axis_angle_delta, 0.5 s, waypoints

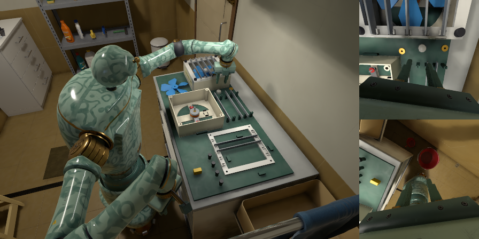R 390 -339 996, 1 0 -100, -41 -91 0, 38. L 564 411 945, -7 8 -99, 98 19 -5, 37. Base. Camera 488 -575 1659, -12 67 -73, 99 14 -4

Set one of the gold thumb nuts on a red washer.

right position: 0.0 0.0 0.0; rotation: 0.54 0.84 -0.04 0.1
left position: 7.2 6.3 -5.3; rotation: 0.09 -0.02 1.00 38.7; gripper: 4.0
